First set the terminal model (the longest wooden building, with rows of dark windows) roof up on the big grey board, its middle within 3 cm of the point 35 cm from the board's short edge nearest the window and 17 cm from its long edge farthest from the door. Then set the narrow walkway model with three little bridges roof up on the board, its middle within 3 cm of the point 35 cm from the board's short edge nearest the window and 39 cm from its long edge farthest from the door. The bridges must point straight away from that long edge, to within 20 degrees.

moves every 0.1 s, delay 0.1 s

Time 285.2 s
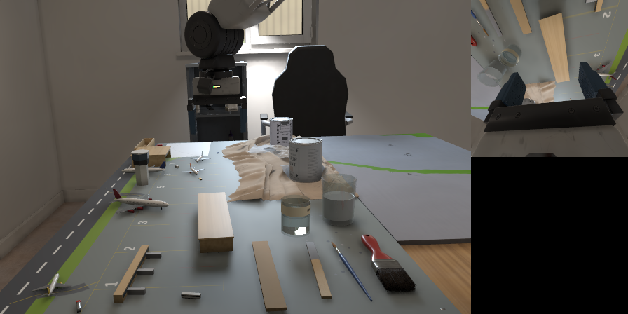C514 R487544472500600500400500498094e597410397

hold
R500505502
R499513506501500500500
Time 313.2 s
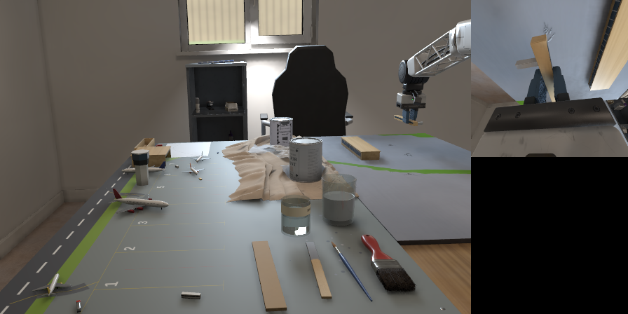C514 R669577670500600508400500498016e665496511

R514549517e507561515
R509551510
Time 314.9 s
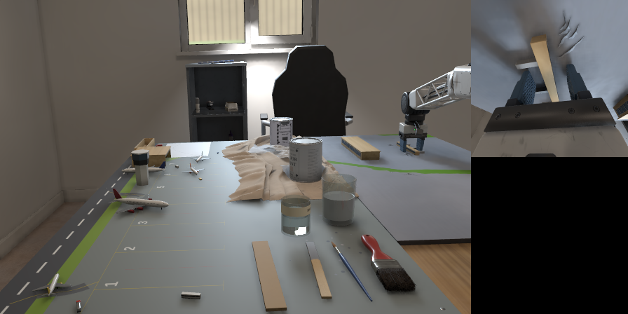C514 R674606677500600509400500498056e668527519

hold
hold
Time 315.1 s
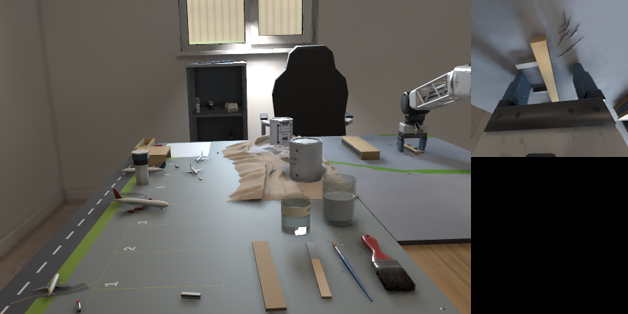C514 R674606677500600509400500498090e668527519

hold
hold
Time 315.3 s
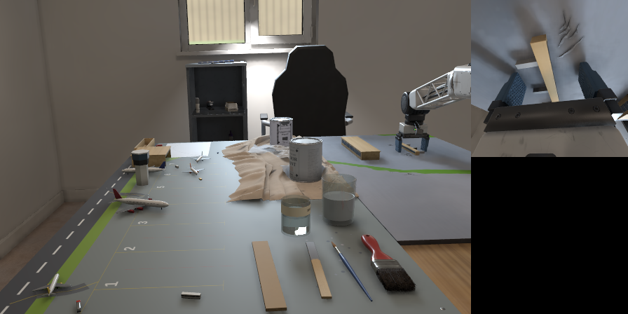C514 R674606677500600509400500498094e668527519

hold
R500495500
R500488500
R500476500
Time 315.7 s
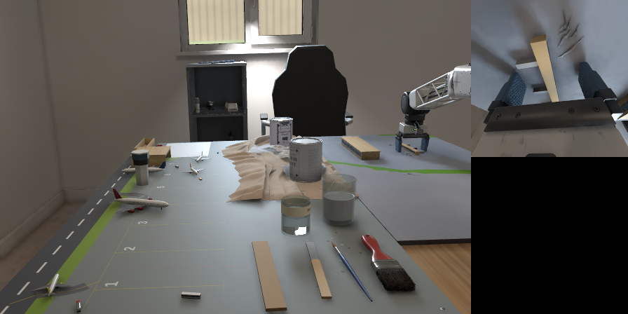C514 R674605677500600509400500498094e668527519

R500467498
R500458493
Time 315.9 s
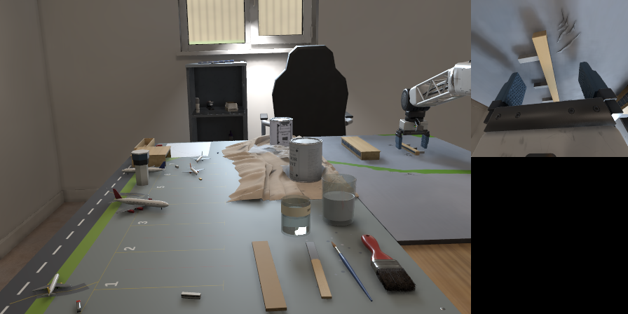C514 R674599677500600509400500498094e668522518

R500456486
R499458477e499434482
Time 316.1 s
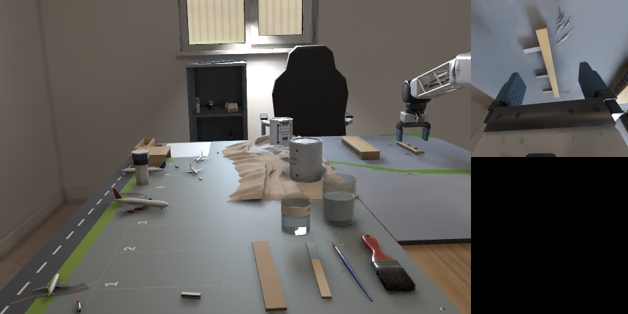C514 R674590675500600509400500498094e668512515

R499463470e499425479
R499470465e499428476
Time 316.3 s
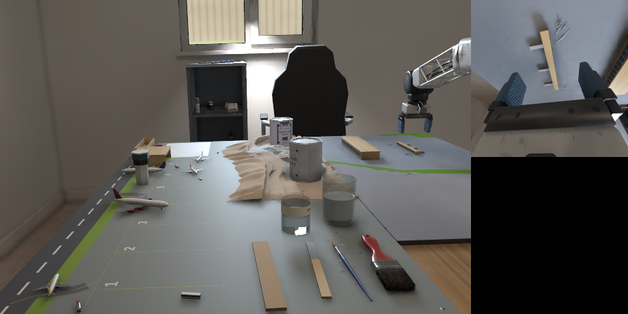C514 R674583671500600509400500498094e668504513

R499475464e499438475
R498482470
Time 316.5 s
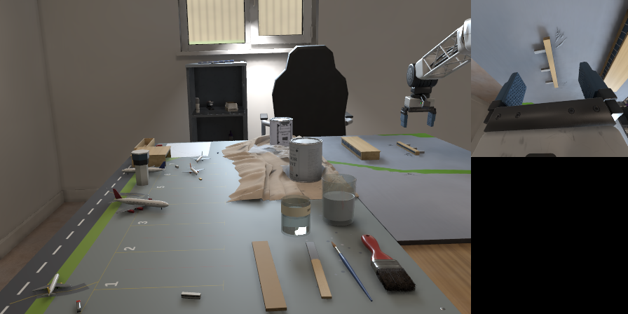C514 R674575662500600509400500498094e668482505

R499488479
R500495489
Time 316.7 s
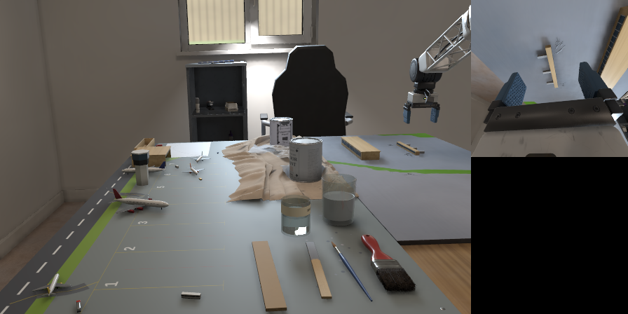C514 R673572657500600510400500498094e668477503

hold
hold
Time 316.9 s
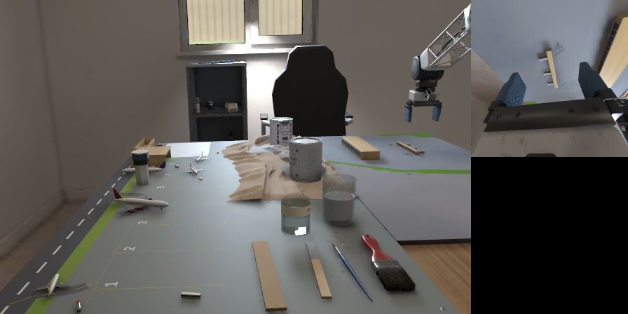C514 R673571654500600509400500498094e668474501

hold
hold
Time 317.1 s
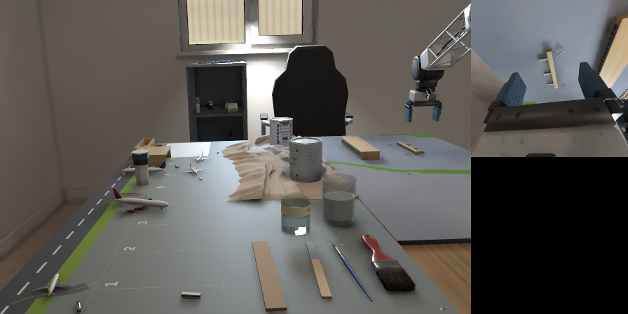C514 R673571654500600509400500498094e668474501

hold
hold
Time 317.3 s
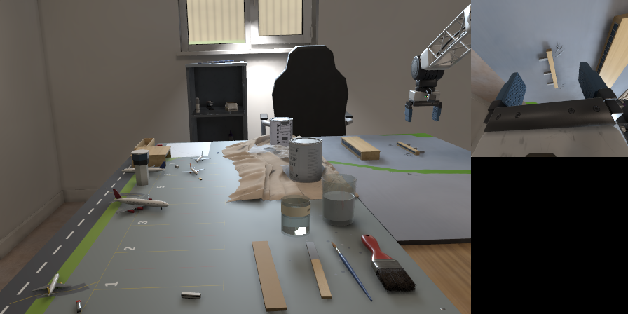C514 R673571654500600509400500498094e668474501

hold
hold
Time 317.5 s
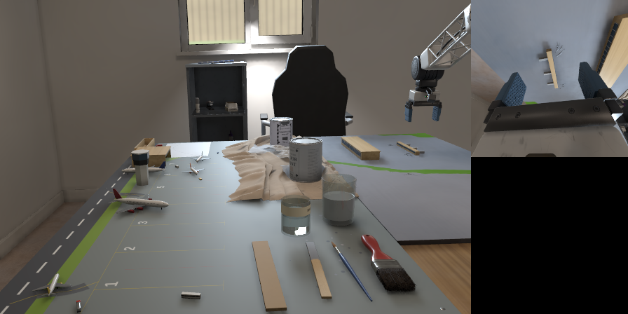C514 R673571654500600509400500498094e668474501

hold
hold
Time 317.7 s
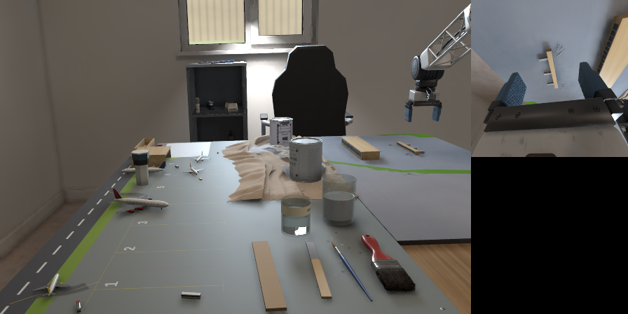C514 R673571654500600509400500498094e668474501

done
